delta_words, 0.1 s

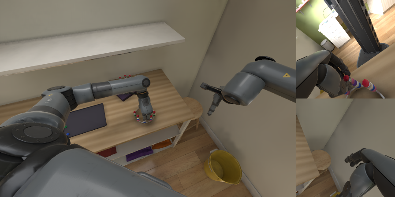R 306 427 309, 0 100 0, 61 0 79, 96, tips 17 -13 122, 29 106 123, 6 107 125, -18 107 121. L -23 622 357, 0 100 1, -37 -1 93, 7, tips 16 -35 123, 25 -62 125, 6 -54 125, -14 -43 56. Camera 1500, 0 78 63, 100 0 0

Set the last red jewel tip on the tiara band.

R right 0 L left 1 down 1 ccw 5 open 4t500501500i500499500m500497500r500500500
